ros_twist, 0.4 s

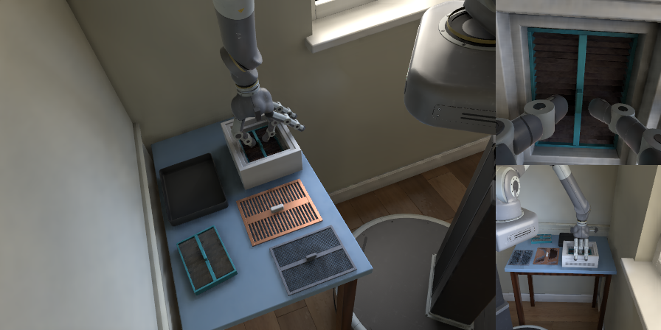R 541 0 78, 0 0 -100, -75 -66 0, 21, tips 0 -23 176, 30 124 157, 0 21 178, -30 124 157. Base. Camera 151 670 806, 38 -57 -73, -90 -39 -17

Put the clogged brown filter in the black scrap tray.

twist: {linear: {x: 0.001, y: 0.000, z: -0.013}, angular: {x: 0.00, y: 0.00, z: 0.00}}
gripper: {position: 0.020}
thumb: {thumb_x: 0.000, thumb_y: 0.005, thumb_z: 0.000}
index: {index_x: 0.000, index_y: 0.000, index_z: 0.000}
middle: {middle_x: 0.000, middle_y: -0.005, middle_z: 0.000}
ring: {ring_x: 0.000, ring_y: 0.000, ring_z: 0.000}
cmd_vel: {linear: {x: 0.000, y: 0.000}, angular: {z: 0.000}}
